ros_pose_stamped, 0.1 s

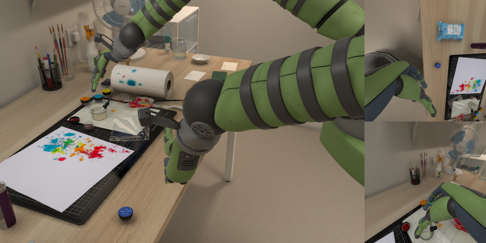R 606 -815 144, 49 -10 -86, -19 -98 1, 30, tips 16 7 146, 15 71 143, 6 35 79. L 585 -228 241, -21 -92 -33, -18 -30 94, 32, tips 16 -7 146, 15 -73 144, 6 -35 80. Camera 821 330 646, -37 -78 -50, -90 43 1
right_pose: {position: {x: 0.6063, y: -0.8154, z: 0.1436}, orientation: {x: 0.961, y: -0.090, z: 0.260, w: 0.028}}
right_gripper: {position: 0.0302}
right_thumb: {thumb_x: 0.0156, thumb_y: 0.0074, thumb_z: 0.1459}
right_index: {index_x: 0.0153, index_y: 0.0707, index_z: 0.1430}
right_middle: {middle_x: 0.0064, middle_y: 0.0346, middle_z: 0.0791}
left_pose: {position: {x: 0.5854, y: -0.2279, z: 0.2410}, orientation: {x: 0.806, y: -0.134, z: -0.032, w: 0.576}}
left_gripper: {position: 0.0316}
left_thumb: {thumb_x: 0.0159, thumb_y: -0.0073, thumb_z: 0.1459}
left_index: {index_x: 0.0155, index_y: -0.0733, index_z: 0.1435}
left_middle: {middle_x: 0.0063, middle_y: -0.0345, middle_z: 0.0803}

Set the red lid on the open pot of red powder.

right_pose: {position: {x: 0.6403, y: -0.8226, z: 0.0995}, orientation: {x: 0.962, y: -0.078, z: 0.259, w: 0.020}}
right_gripper: {position: 0.0296}
right_thumb: {thumb_x: 0.0147, thumb_y: 0.0089, thumb_z: 0.1460}
right_index: {index_x: 0.0153, index_y: 0.0738, index_z: 0.1441}
right_middle: {middle_x: 0.0061, middle_y: 0.0331, middle_z: 0.0812}
left_pose: {position: {x: 0.5967, y: -0.2714, z: 0.2316}, orientation: {x: 0.797, y: -0.053, z: -0.091, w: 0.594}}
left_gripper: {position: 0.0300}
left_thumb: {thumb_x: 0.0150, thumb_y: -0.0078, thumb_z: 0.1455}
left_index: {index_x: 0.0149, index_y: -0.0734, index_z: 0.1436}
left_middle: {middle_x: 0.0065, middle_y: -0.0333, middle_z: 0.0813}
